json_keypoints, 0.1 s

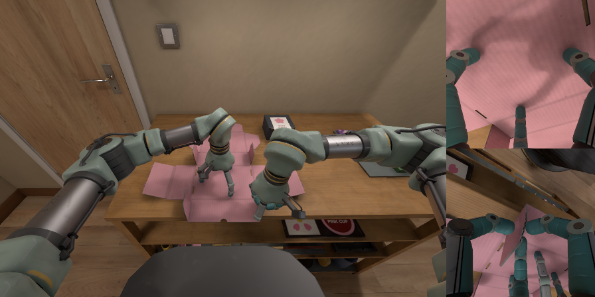R 370 -119 46, 0 7 -100, 1 100 7, 17, tips 0 -17 133, 14 8 133, -14 8 133. L 501 4 17, 0 -1 -100, 1 100 -1, 120, tips 0 68 146, 57 -33 147, -61 -35 147. Base. Head -1 42. Camera 107 -1 525, 74 -1 -67, -1 -100 0
{"right": {"points": [370.2, -127.1, 165.9, 369.9, -137.0, 44.9, 370.2, -100.3, 47.5], "thumb": [0.0, -17.3, 132.7], "index": [13.8, 8.1, 132.7], "middle": [-13.8, 8.1, 132.7]}, "left": {"points": [501.3, 4.7, 136.5, 501.2, 73.5, 15.8, 500.2, -66.5, 17.2], "thumb": [0.0, 67.7, 146.3], "index": [57.3, -32.6, 146.9], "middle": [-61.0, -35.2, 146.6]}, "base": [0.0, 0.0, 0.000], "head": [-0.011, 0.733]}

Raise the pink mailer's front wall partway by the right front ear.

{"right": {"points": [370.9, -127.2, 165.9, 370.5, -133.1, 45.2, 370.7, -104.4, 47.2], "thumb": [0.0, -13.3, 132.7], "index": [9.8, 5.1, 132.7], "middle": [-9.8, 5.1, 132.7]}, "left": {"points": [500.7, 4.2, 125.1, 500.8, 77.4, 5.2, 499.2, -68.9, 5.1], "thumb": [0.0, 67.7, 146.6], "index": [62.4, -36.6, 146.9], "middle": [-62.4, -36.4, 146.4]}, "base": [0.0, -0.1, 0.000], "head": [-0.013, 0.731]}
